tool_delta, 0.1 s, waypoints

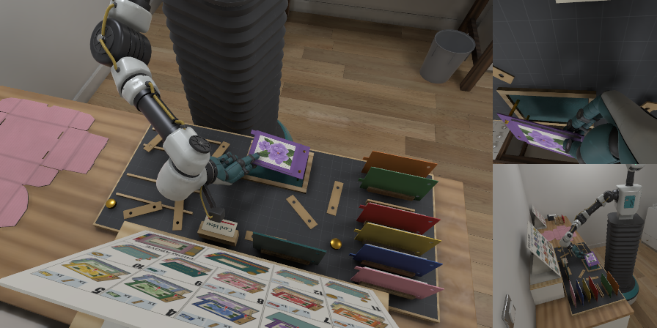R 2 642 422, 81 3 59, -15 98 15, 1, tips 16 38 124, 24 54 127, 6 55 125, -10 43 56, -22 42 51. Base. Camera 725, -2 85 53, 100 3 0

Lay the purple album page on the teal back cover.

R500502500500501501499t502510497i499494498m500497498r500500500l500500500 B500500500
